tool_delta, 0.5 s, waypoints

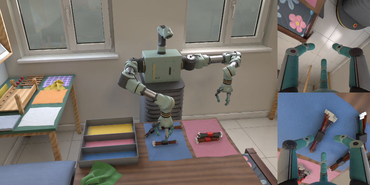R 146 921 1165, 0 100 0, -8 0 100, 62, tips 0 -39 147, 34 19 147, -34 19 146. L 618 882 1511, 0 100 0, -92 0 39, 55, tips 0 35 147, 31 -18 146, -31 -18 147. Base. Camera 973, -1 47 88, 100 2 0

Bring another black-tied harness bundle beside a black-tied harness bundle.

R443616493500500510500t500500500i500500500m500500500 L500500500500500500501i500500500m500500500 B500500500
